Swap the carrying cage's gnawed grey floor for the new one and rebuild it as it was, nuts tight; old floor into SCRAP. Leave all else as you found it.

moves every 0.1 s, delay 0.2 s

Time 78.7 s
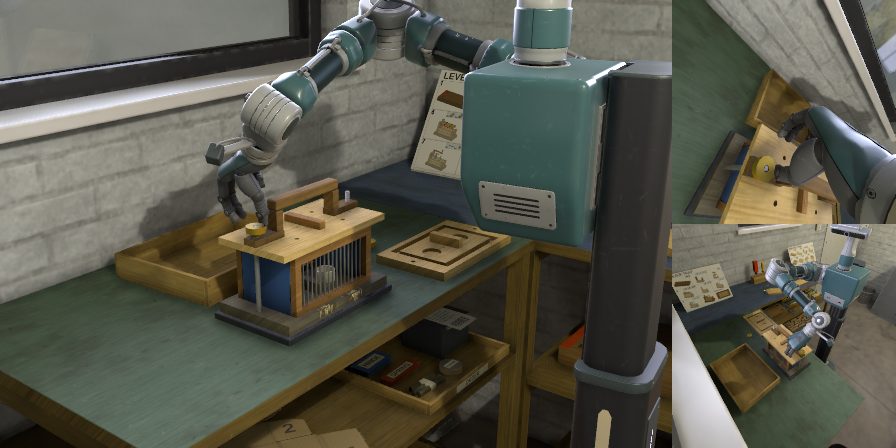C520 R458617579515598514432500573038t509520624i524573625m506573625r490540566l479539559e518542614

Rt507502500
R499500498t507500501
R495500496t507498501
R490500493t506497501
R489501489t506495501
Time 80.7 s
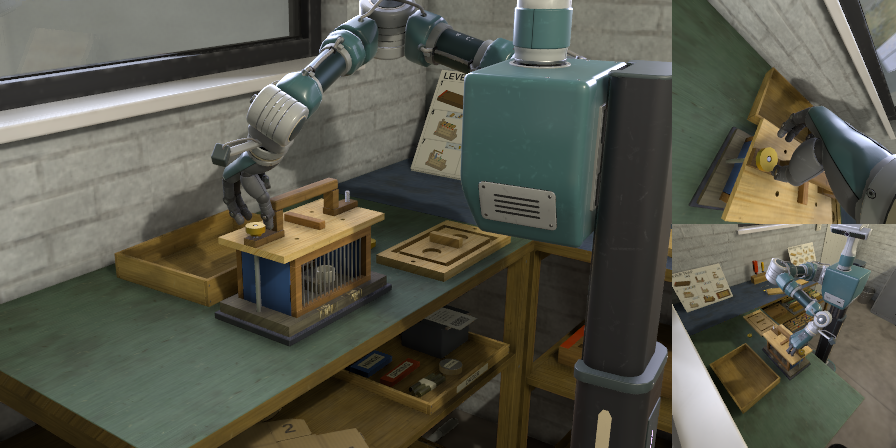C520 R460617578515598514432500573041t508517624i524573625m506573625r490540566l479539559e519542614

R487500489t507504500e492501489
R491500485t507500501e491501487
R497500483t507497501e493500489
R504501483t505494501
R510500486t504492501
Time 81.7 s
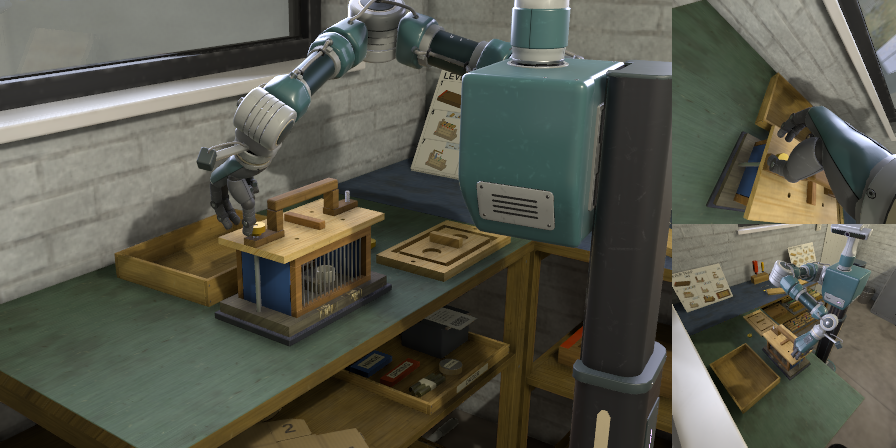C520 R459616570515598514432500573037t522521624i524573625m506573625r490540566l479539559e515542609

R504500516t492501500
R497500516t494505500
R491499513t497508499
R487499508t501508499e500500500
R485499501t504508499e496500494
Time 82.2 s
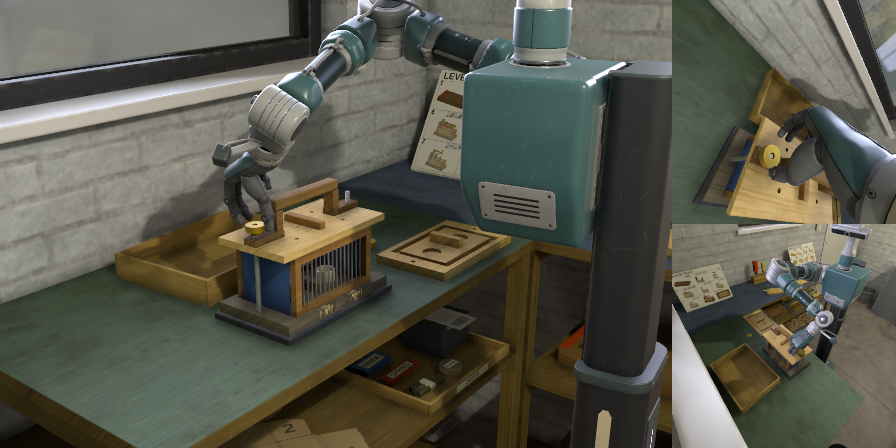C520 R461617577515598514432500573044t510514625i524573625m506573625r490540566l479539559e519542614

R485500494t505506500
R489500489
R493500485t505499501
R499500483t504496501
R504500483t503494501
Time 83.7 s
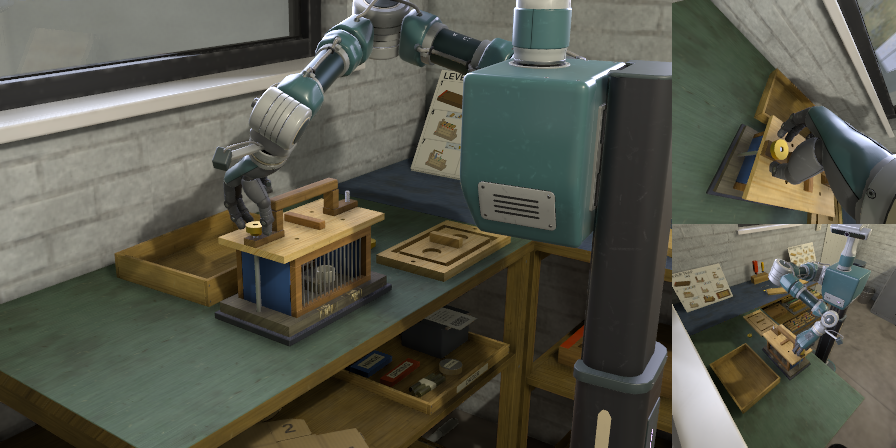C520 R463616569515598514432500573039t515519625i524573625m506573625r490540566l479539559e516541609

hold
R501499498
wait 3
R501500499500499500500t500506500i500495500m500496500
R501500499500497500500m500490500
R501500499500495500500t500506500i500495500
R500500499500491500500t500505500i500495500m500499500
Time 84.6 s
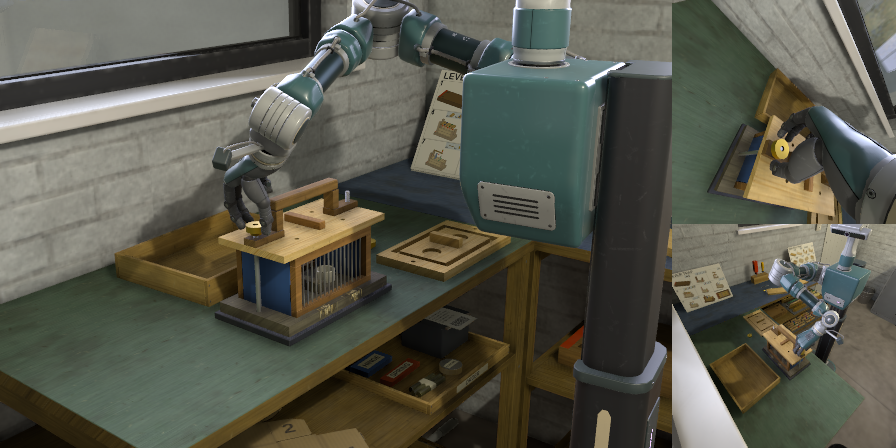C520 R463616569515598514431500573033t515523625i524570625m506571625r490540566l479539559e516541610

R501500498500476500500t500500499i500495500m500502500
R502500498500459500500t501508498i499498499m500496499r500500499e522494527
R503500499500449500500t502516496i499495498m500490497r500500497l500500497
R503499499500447500500t503522494i499492497m500489496l501500497
R503500499500447500500t502521494r500500497e535503536
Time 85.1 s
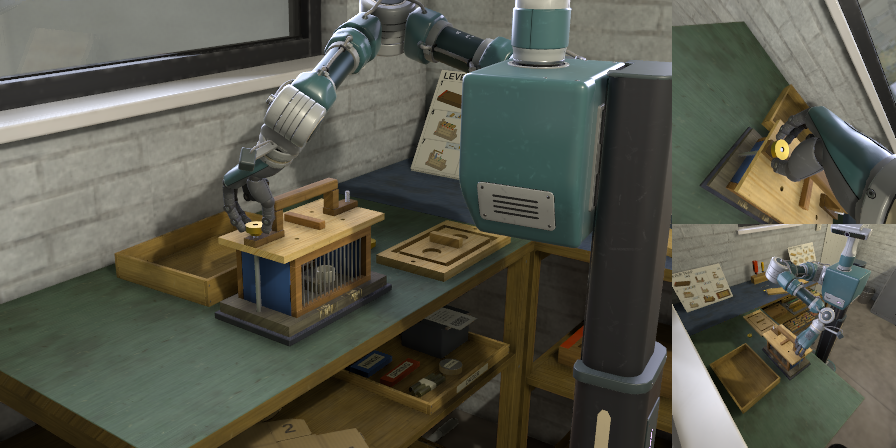C520 R463616569508598519407500538027t515525624i524567625m506568625r490540566l479539559e524539619

R502499499500451500500i499491498r500500497l501501498
R501497498500468500500l501500498
R500496498r500500497l500500498
R500497498500498500500i498490497r500500497l500500498
Rt501514496i499493498m500493498l500500498
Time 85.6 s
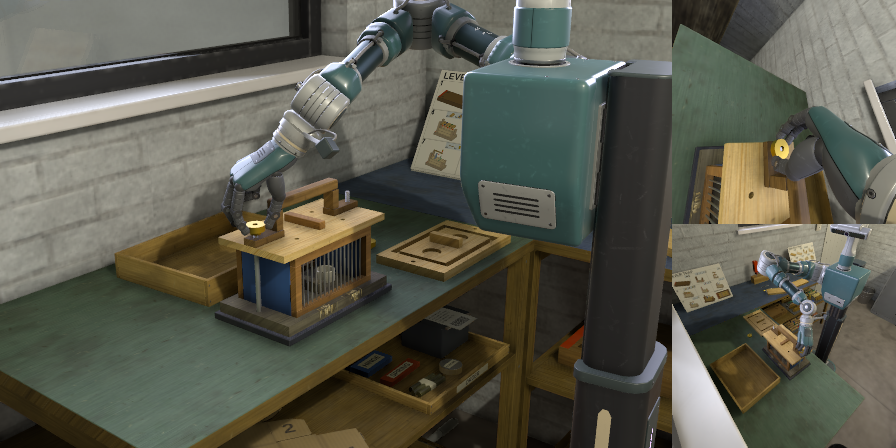C520 R463616569493598520407500464025t515527624i524567625m506567625r490540561l479540555e536540631

Rt501515496r500501497l500501498
Rt501514496i499494498l500501498
R500499498
R500494498r500501499l500501499
R500488498
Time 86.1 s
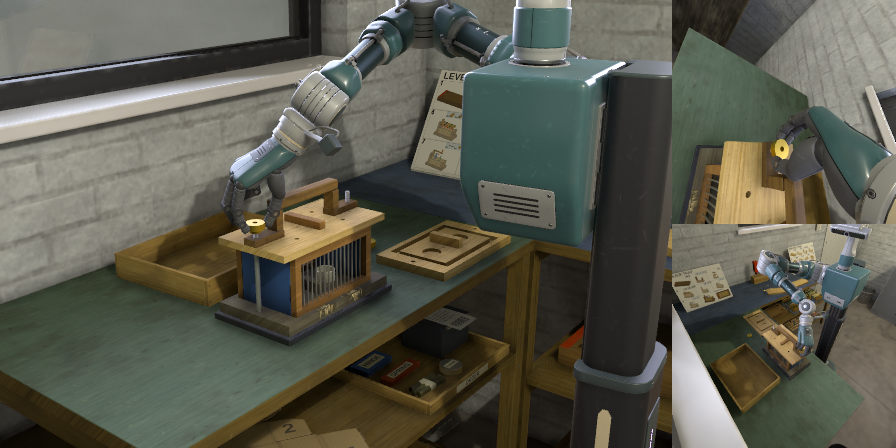C520 R463615569493598520407500464025t515527624i524566625m506567625r490541557l479541552e536539631

R500483497t501516496r499502499
R499483496t501515497
R498488494500503500500e498491494
R497495492500507500500t501515496i499493498m500492497e493494492
R495501489500511500500t502517495i499492498m500491497e485498487
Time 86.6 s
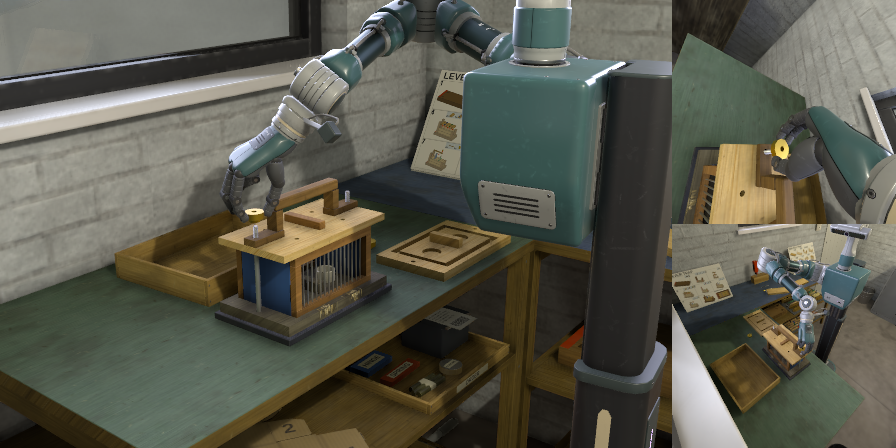C520 R463609568493598520407500464025t515527624i524567625m506567625r490543556l478542551e537535630

R493504484500514501500t502519494i499491498m500490496e479500482
R491508478500519500500t502520494e471501473
R489509474500524500500
R487510471500527500500i498490497
R487510470501527501500
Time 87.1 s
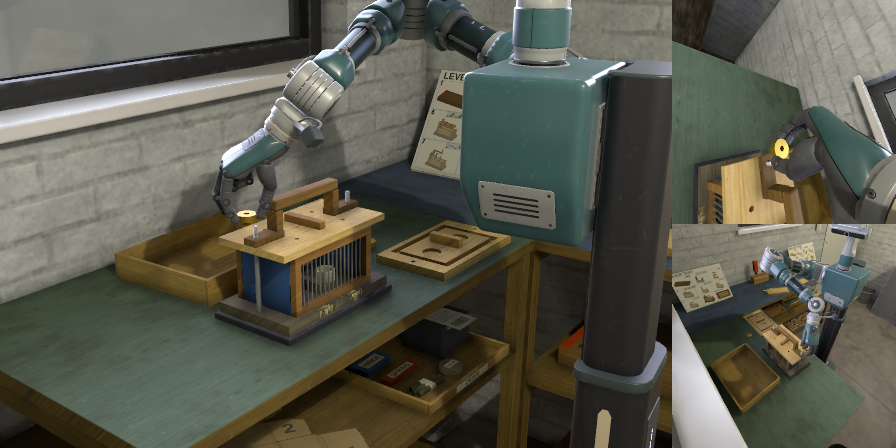C520 R460611561498598521401500489025t516527624i524567625m506567625r490543556l478542551e525535618

R487511471501527501500
R488512473500527500500e470526461
R489514476500527500500e473539466
R491516480500526500500e477544469
R493515484500522501500e483542474
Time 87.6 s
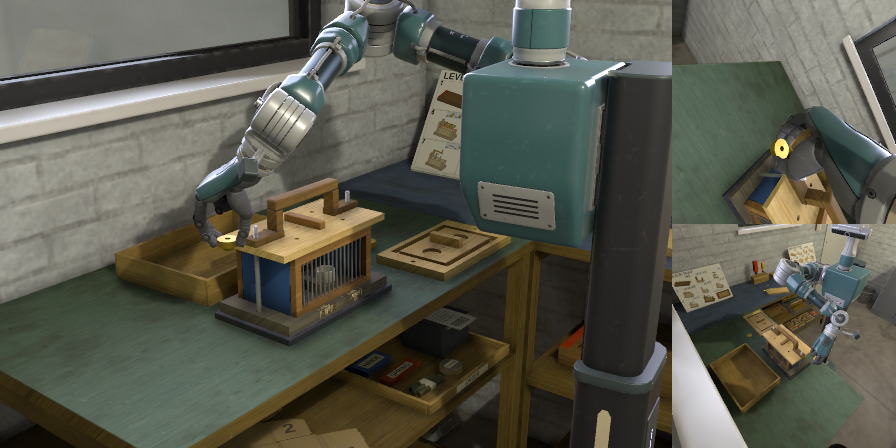C520 R453616547508598519407501537025t516527624i524567625m506567625r490543556l478542551e508545598

R495514488500517500500e488536478
R496517490501510500500e493532484
R496524490
R497535490
R498544492e503559494
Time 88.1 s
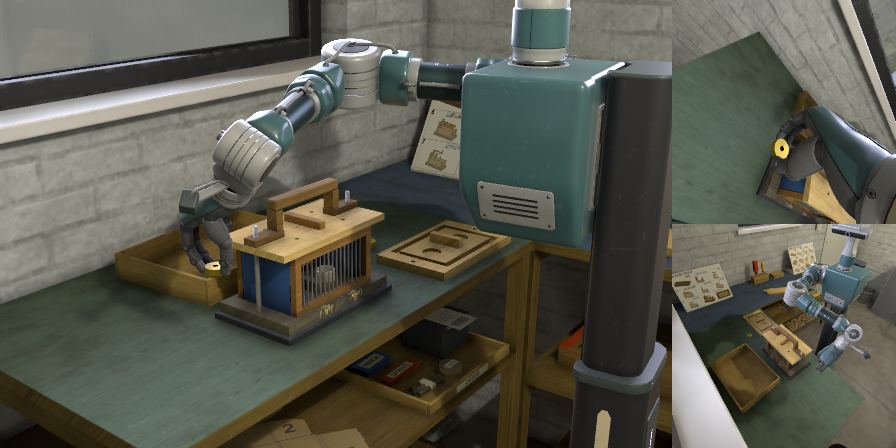C520 R450625540514598517422500563025t516527624i524567625m506567625r490543556l478542551e502563587

R500550496e509575497
R502552500e513570495
R501545501500500501500e514551495
R502537500e514542495
R501527500e512532494
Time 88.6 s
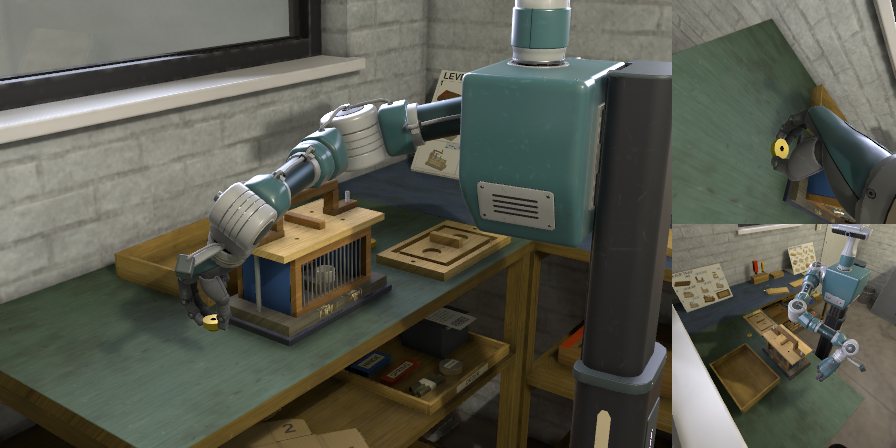C520 R448648537514598517422501563025t516527624i524567625m506567625r490543556l478542551e506592583

R501519500e510524495
R501509500e506513497
hold
R501499500
hold
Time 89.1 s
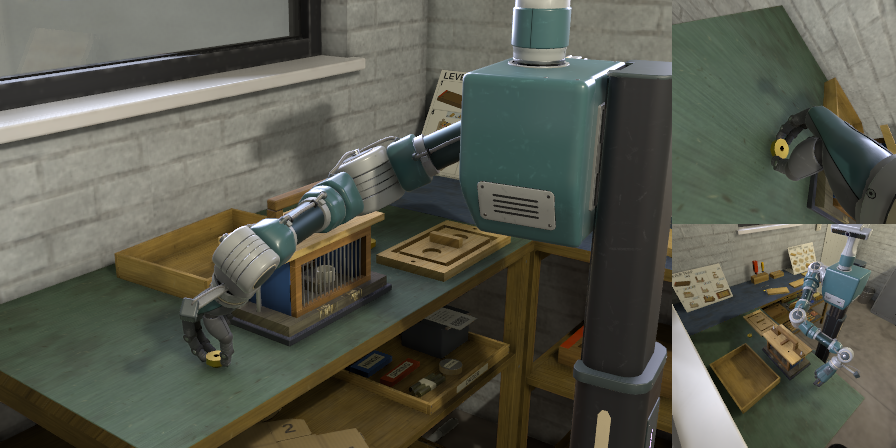C520 R448659538514598516422500563025t516527624i524567625m506567625r490543556l478542551e510603581

hold
hold
hold
R501499501
hold
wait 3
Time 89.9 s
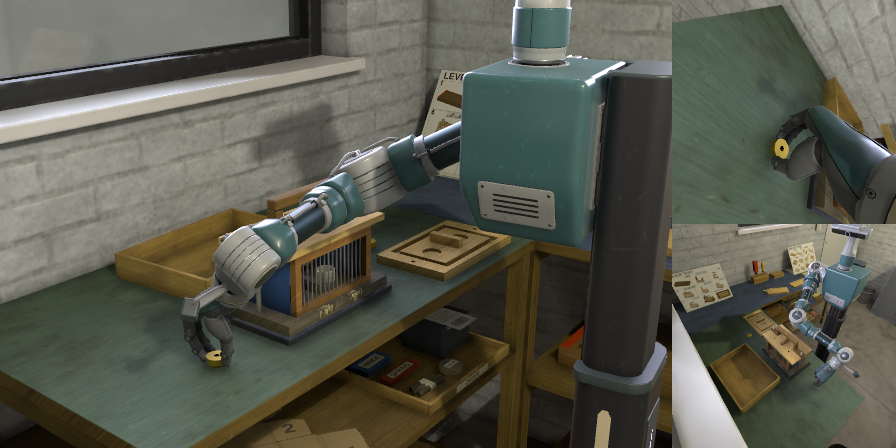C520 R448659538513598516422500563025t516527624i524567625m506567625r490543556l478542551e510603582

R501500499
R501502499
R501503499
R501499500
R501499500
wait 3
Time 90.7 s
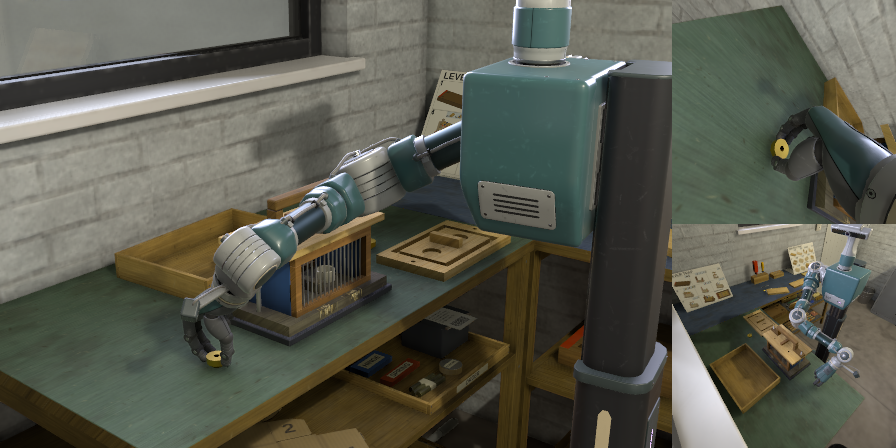C520 R448659538513598516422500563025t515527624i524566625m506567625r490543556l478542551e510603582

hold
Rt501519494i499491498
Rt500509498i499496499m500495498
R501499500t500499500i499500500m500500501
R501498500i500501500m500501500
R501498500t500499500i500502500m500502500
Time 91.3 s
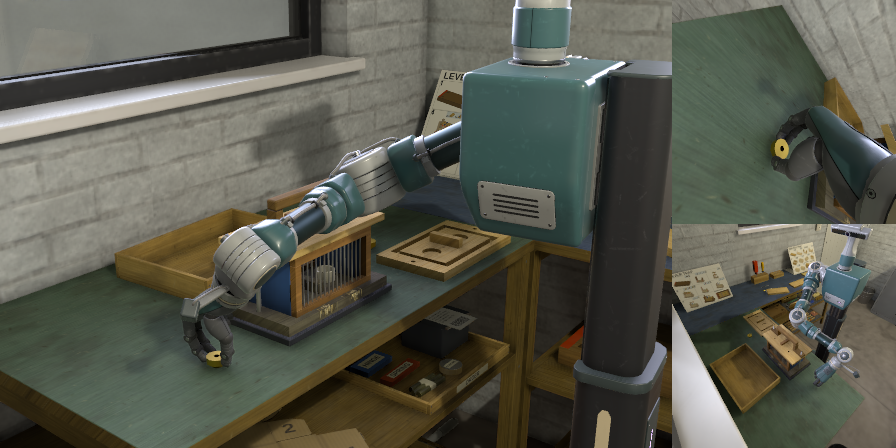C520 R448659538513598516422500563026t515526624i524567625m506567625r490543556l478542551e510603582

R501497500t500499500i500502500m500502499
R501494499t500497500i500503500m500503500
R501488499t500491500i500509500m500508500r500498503l500499503
R501481499t500491500m500508500r500498506
R501472500r500498506l501498506
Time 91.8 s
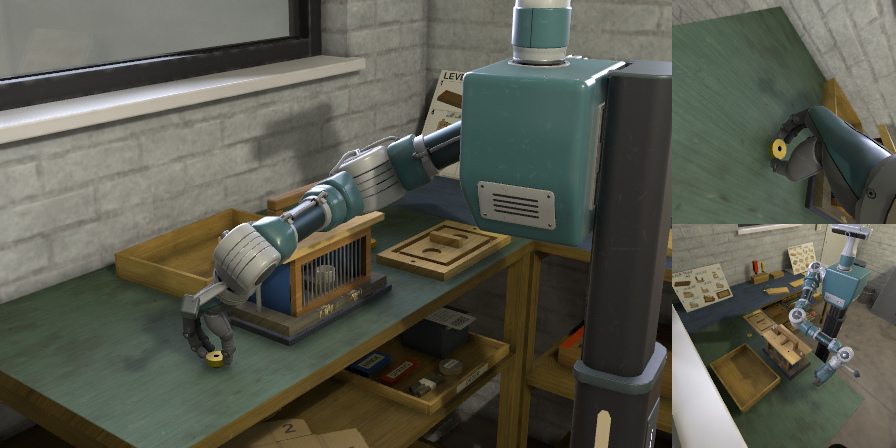C520 R448657538513598516422500563033t515523625i524571625m507571625r490543556l478542551e510602582

R501464500r500500502
R500455500r500500502l500500503e490472506
R500449500r500500502l500500502e486457508
R500446499r500499503e485445508
R501446500r500500502e488441507
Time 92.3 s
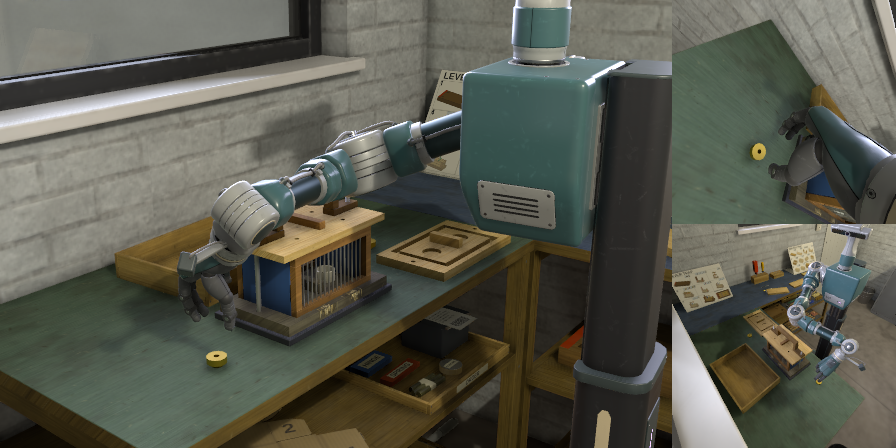C520 R448637538513598516422500563048t515515625i524578625m507578625r490540563l478540558e506590585

R503445502r500500502l501500501e492439506
R506447507
R512453517499500501500
R518461528497500502500
R523472539496500503500
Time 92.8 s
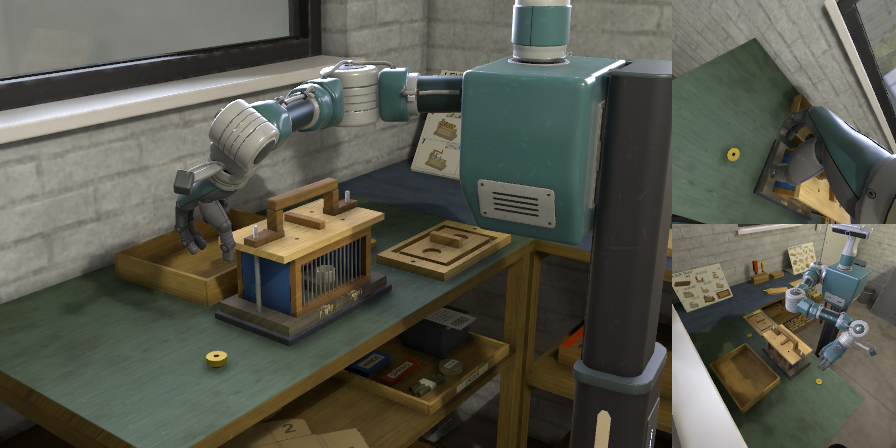C520 R450611541512598516422500563048t515515625i524578625m507578625r490540566l479539559e503566591

R527483544496500503500
R530491546497500503500
R530494545497500503500
R529495545496500503500
R529495545496500503500
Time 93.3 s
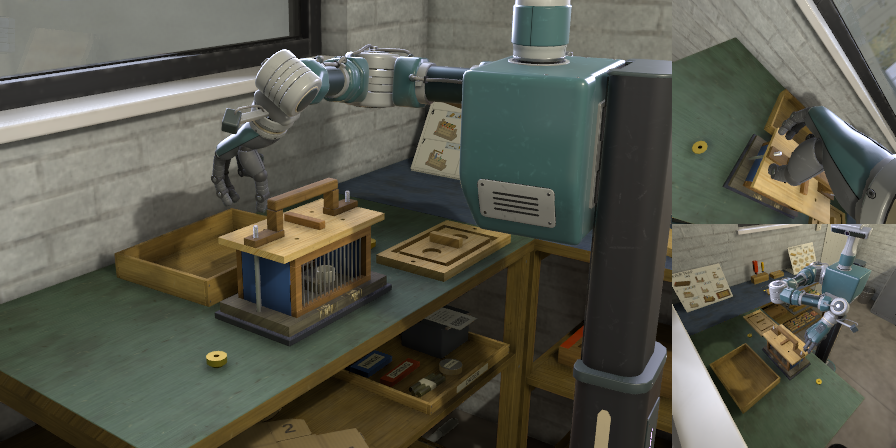C520 R464602563506599510422499562048t515515625i524578625m507578625r490540566l479539559e516565616

R529495545497500503500
R529495544497500503500
R526495540497500502500
R522497535497500502500
R516503524
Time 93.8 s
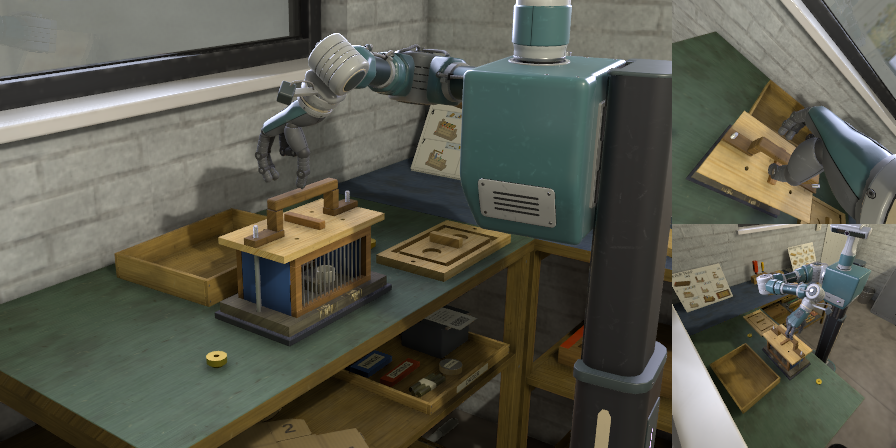C520 R478599586500600503422498562048t515515625i524578625m507578625r490540566l479539559e539569638

R510509514499500501500
R504508504
R501504500
Re510445505
Re512422503
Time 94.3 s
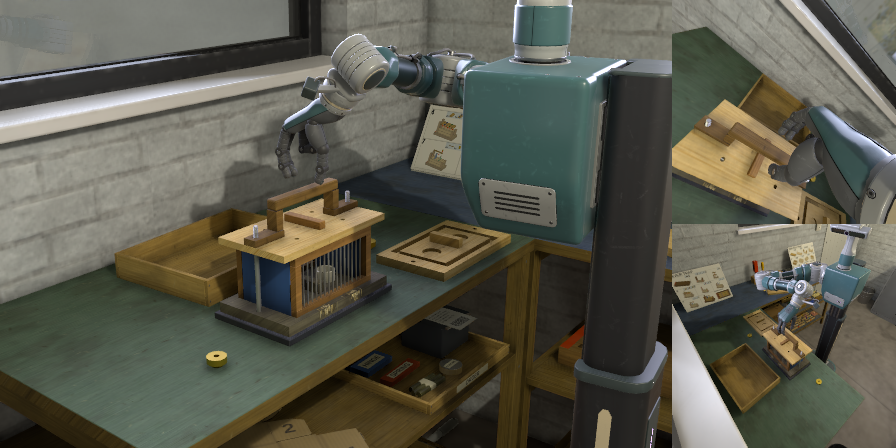C520 R483602593499600501422498562048t515515625i524578625m507578625r490540566l479539559e550571643

hold
hold
hold
hold
hold
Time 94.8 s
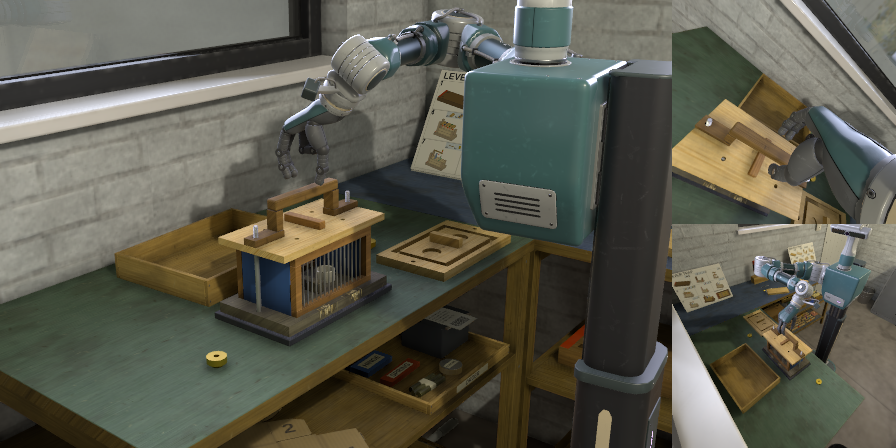C520 R483602593499600501422498562048t515515625i524578625m507578625r490540566l479539559e552552644

R500499497
hold
hold
hold
R499507499t500503500i500497500m500497500
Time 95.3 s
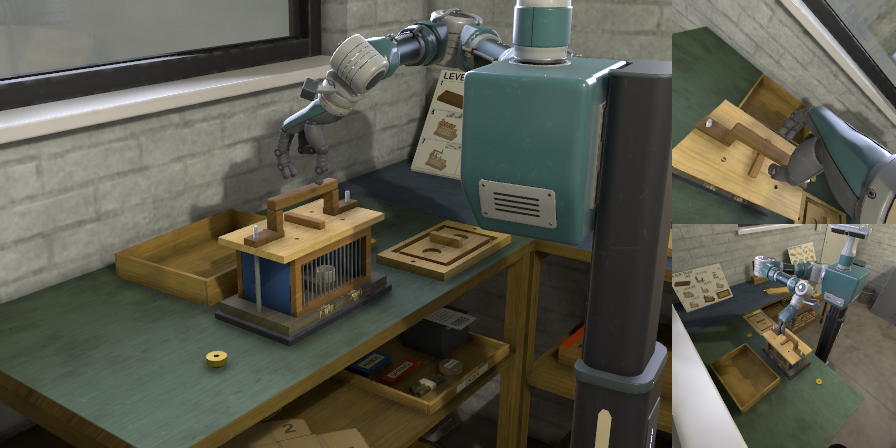C520 R482602593499600501422498562048t515515625i524578625m507578625r490540566l479539559e552552643

R499514499t500505500i500495500m500495500
R499517498t500505500i500495500m500495500
R500515498t500505500i500496500m500496500
R501509498i500499500m500498500
Rt500509498i499496499m500495498r500500498l500500498
Rt500502500i500499500m500499500r501500500l500499500
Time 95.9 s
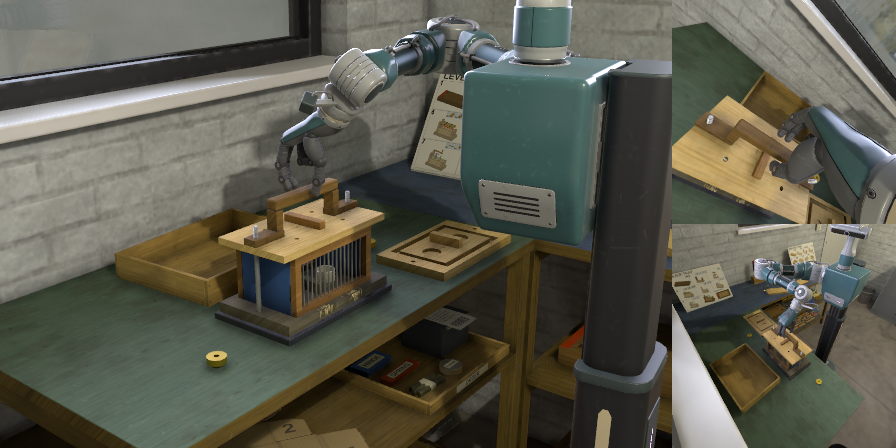C520 R482608593499600501422499562037t515521625i524572625m506572625r490540566l479539559e551556644

Rt500499500r500500501l500500501
Rt500499501i500499501m500499501l500500501
R500500499t500507500i500493500m500493500
R500501499t500505500i500494500m500495500
Rt500508498i500496499m500496499r500500499l500500499
Rt501517495i499492498m499492497r500500497l501500497
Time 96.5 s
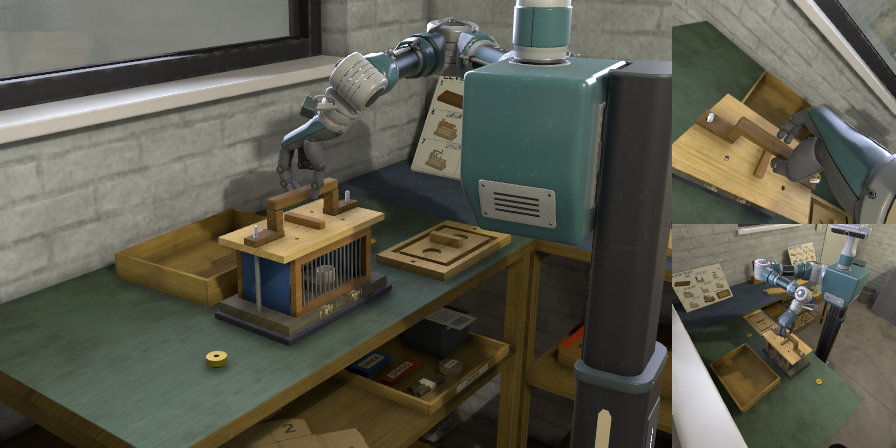C520 R482609593499600501422498562024t515527624i524567625m507566625r490540566l479539560e551556644

R500500498t502526491i498488496m499488495
R500500498t502525491i498487496m499487495r500500497l501501497
Ri498487496r500500497l501500497
Rm500487495l500500498
Rt503525490r500500497l500500498
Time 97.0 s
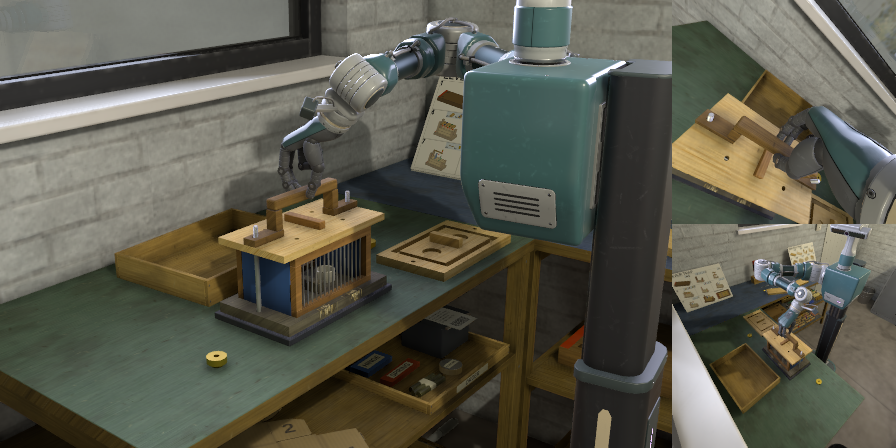C520 R482609593499600501422498562017t515532624i523564625m506564625r490540563l479540556e551556644

Rl500500498
Rr500501497l500501498
R500496498
R500491498
R500483498r500501498l500501498
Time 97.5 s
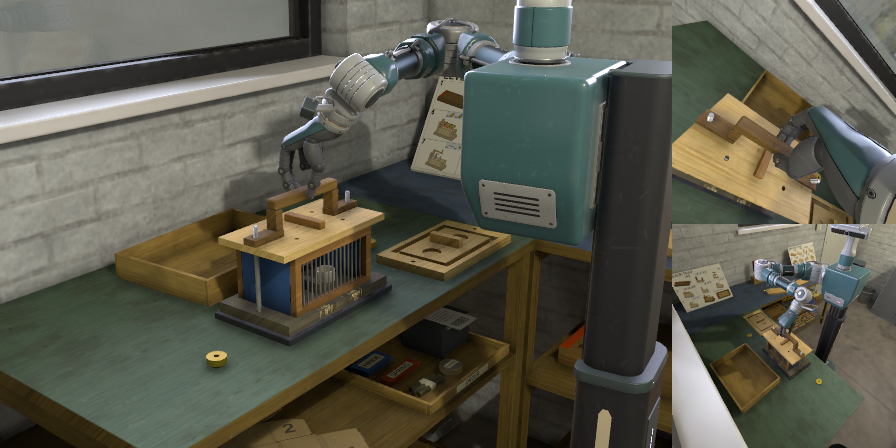C520 R482609593499600501422499562017t515532624i523564625m507564625r490540558l479540553e551556644

R501478498e504486500
R501475499
R500477499m499487494r500502499
R500486498
hold
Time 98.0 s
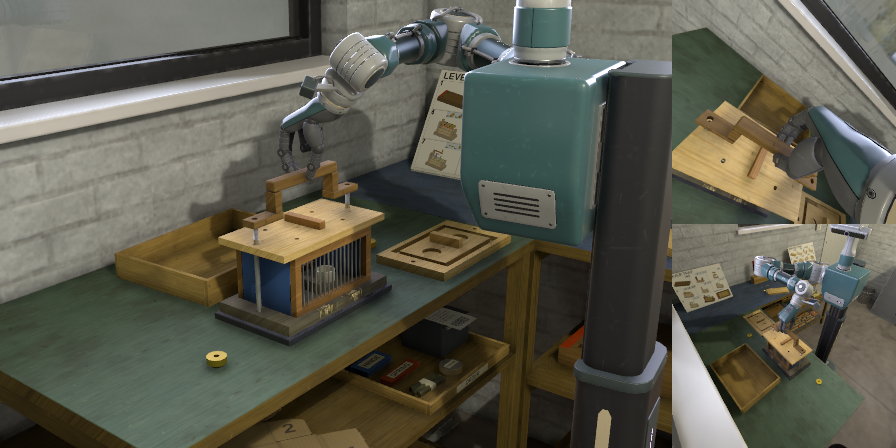C520 R482599593499600501422498562017t515532624i523564625m507564625r490542556l478541551e552550643

hold
hold
R499496490
R498493480
R496494467
R495498458
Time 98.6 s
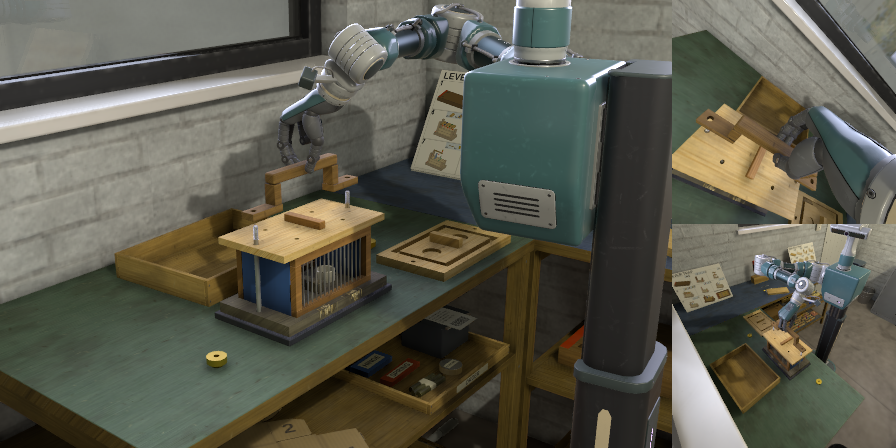C520 R482597592499600501422498563017t515532624i523564625m506564625r490543556l478541551e551549643

R493500449500500501500e458493471
R492500445e457488465
R493499442e459478458
R493499442e461480454
R493500442e466479452
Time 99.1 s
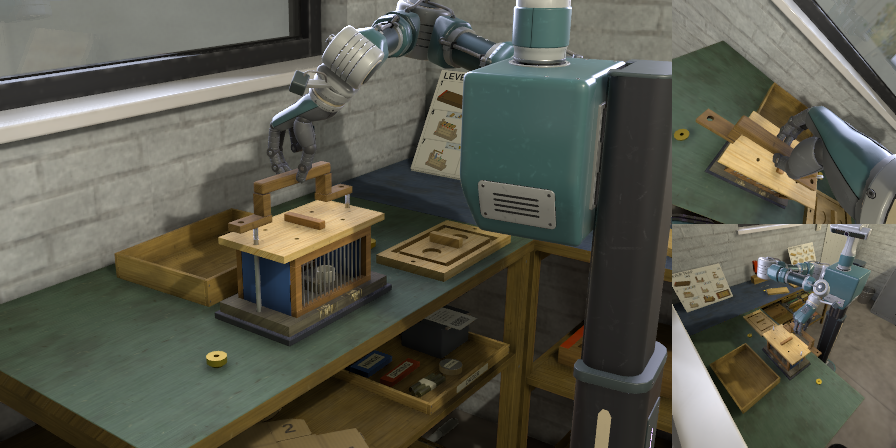C520 R478596568498600501422498562017t515532624i523564625m506564625r490543556l478541551e528542626

R493504444e470482449
R493512447501499501500e471495451
R494524453e471516458
R496539466e475532469
R498549480e481547485
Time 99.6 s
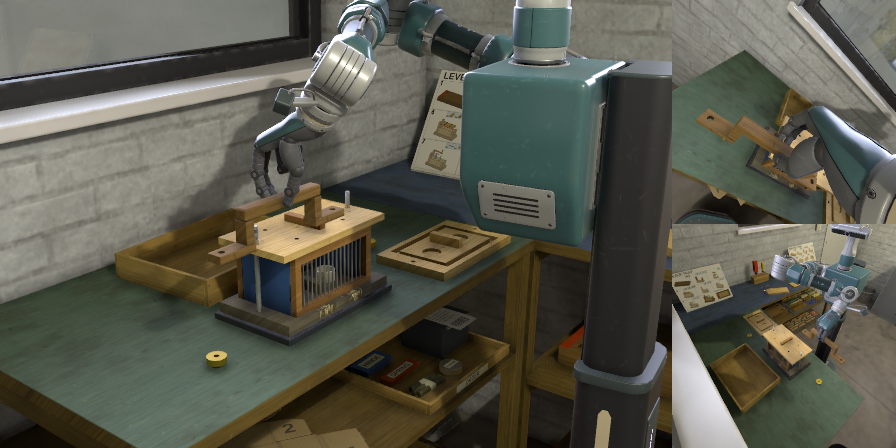C520 R474600540498600502422497562017t515532624i523564625m506564625r490543556l478541551e511538601

R500555492e487562497
R501556498
R502556501
R502553500e507579505
R502547499e513588506
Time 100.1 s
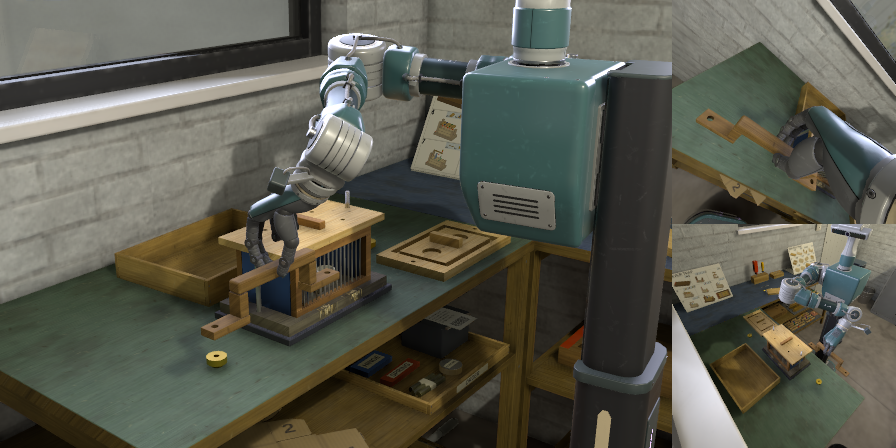C520 R473626533498600502422497562017t515532624i523564625m506564625r490543556l478541551e505563596

R502541501e516571503
R500529500e513541500
R501521499t502524491r499500500e511530500
R501510499e506515500
R501503500e503506501
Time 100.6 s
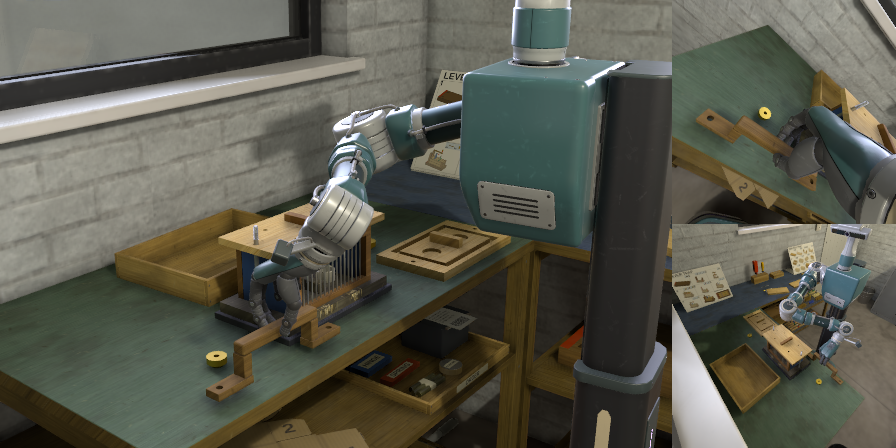C520 R473646533498600502422497562017t515532624i523564625m506564625r490543556l478541551e511594597

hold
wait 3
Rt501513496i500493498m500493497
Rt500501500i500499500m500499500e502505500
Rt500499500i500501500m500501500
Rt500499500i499502500m500502500
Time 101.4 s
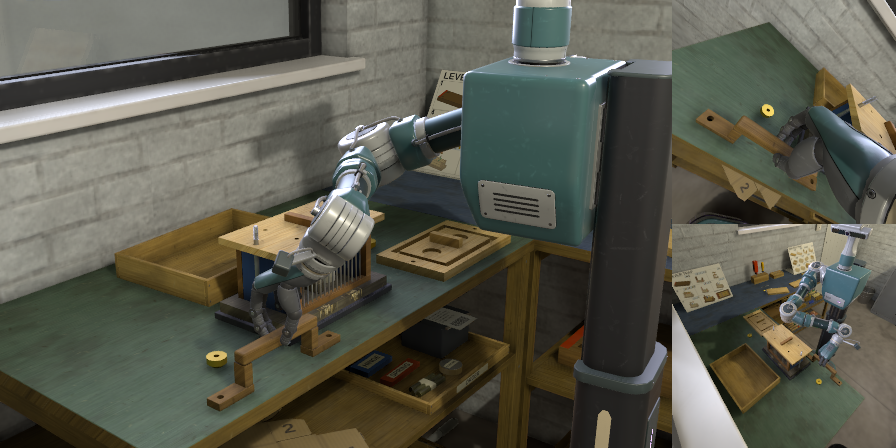C520 R473648533497600502422497562018t515531624i523564625m507564625r490543556l478541551e512596597

Rt500499500i500502500m500502500
Rt500498500i500503500m500502500
Rt500490500i500508500m500508500r500499504l500500502
Rt500490500i500508500m500508500l500499503
Rt500492500r501497504l501498506
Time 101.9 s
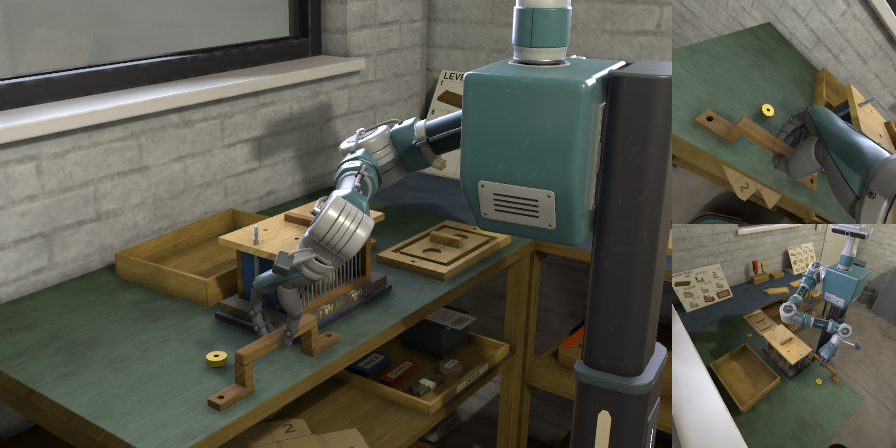C520 R473648533497600502422497562025t515528624i523568625m507567625r490543556l478541551e513597597

Rm500503500r500499505l500499504
Rr500500504l500500503
Rr500500504l500500502
R501499499r500500502e502504500
R501498499r500500502l501500501e503507500
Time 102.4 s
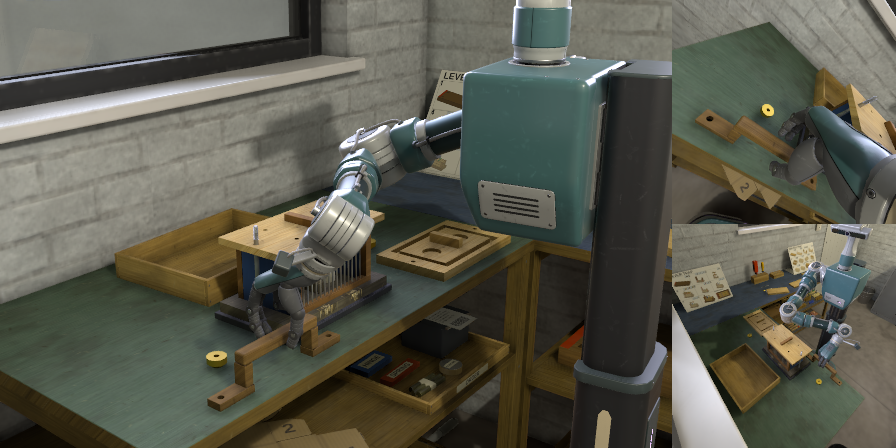C520 R473648533497600502422497562042t515519624i523575625m507575625r490541563l478540557e513597597

R501498499l501500501e504509500
R501497499r500500501e504508500
R501492500e502504500
R500485500i501500500l500499501
R501476500
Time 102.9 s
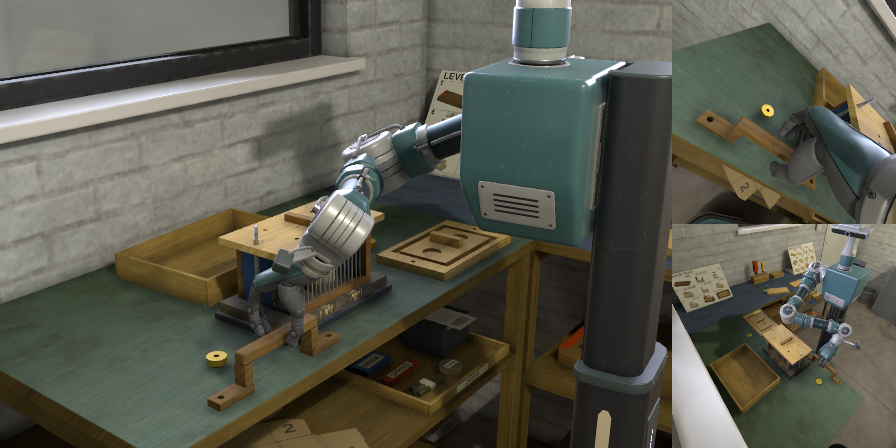C520 R473647533497600502422497562042t515518624i523575625m507575625r490541566l479540559e514600597

R501466500e493484501
R501458504e490470506
R502454511e490456513
R503459518500496500500e497457522
R504471520500489500500e507470531
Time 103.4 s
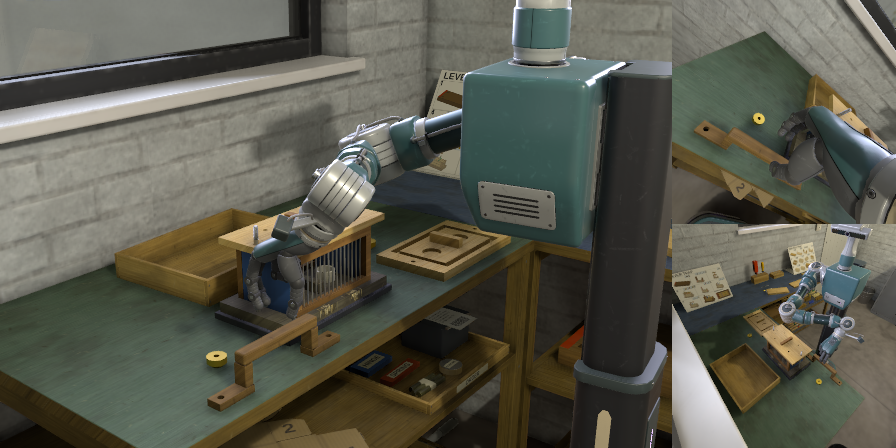C520 R473631534497600502422497562042t515518624i524575625m507575625r490540566l478539560e510589599

R505482523500479500500e519480542
R505486528500470500500e531481552
R505488536500465500500
R507490544500463500500
R508491549500462500500
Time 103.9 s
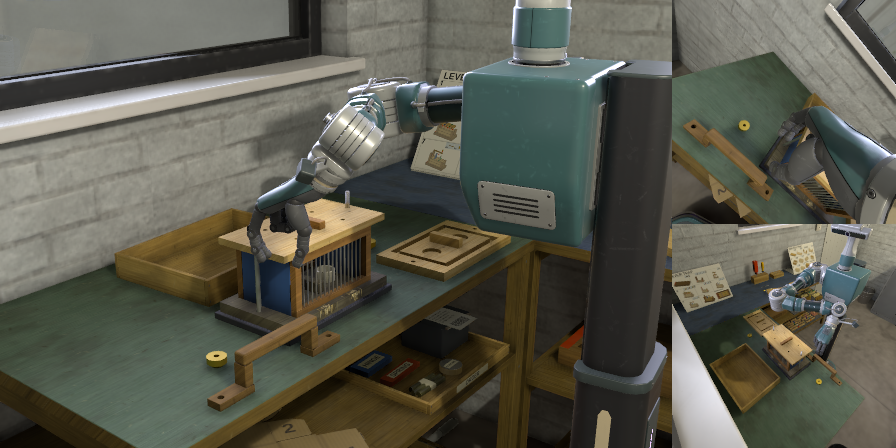C520 R475619546496600501406496533042t515518624i524575625m507575625r490540566l478539560e522576622

R508491550500462500500
R507492548500463500500
R506492545500465500500
R505492543500466501500
R505492543500467501500
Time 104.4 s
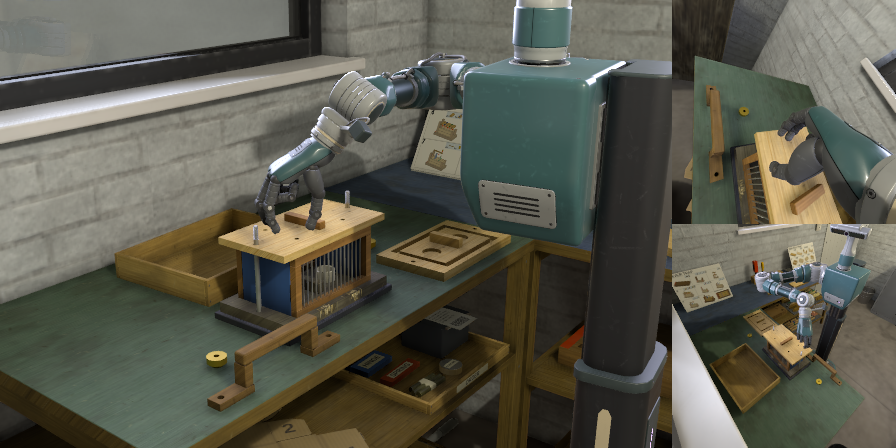C520 R479614571497600499405496468042t515518624i524575625m507576625r490540566l478539560e557571646

R506494539500469501500
R505495529500474500500
R503499518500481500500
R502505510500490500500
R502510506500496500500
